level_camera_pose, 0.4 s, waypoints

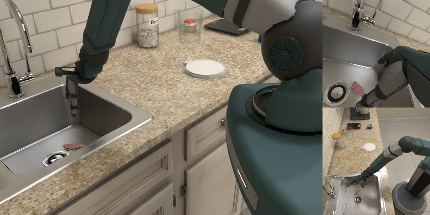R -301 511 907, -27 95 -11, -39 0 92, 72, tips 15 -12 123, 15 105 124, 6 44 74. Camera 1442, -1 51 86, 100 3 0
R425628477473595489461500592072t500500500i500500500m500500500

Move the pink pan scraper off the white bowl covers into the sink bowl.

R428615473478597489456500590072i500501500
